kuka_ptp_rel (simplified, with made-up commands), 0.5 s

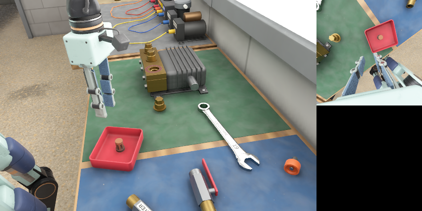R joints 53 25 24 133 -24 26 -142, 325 -183 937, 0 -1 -100, -73 -68 1, 34. Torso joints 431. Base. Camera 200 -681 1275, 39 71 -58, 86 -51 -6

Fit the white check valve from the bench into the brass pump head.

PTP_REL {A1 -17.64, A2 -1.48, A3 -1.08, A4 5.44, A5 -1.64, A6 -4.20, A7 19.05}
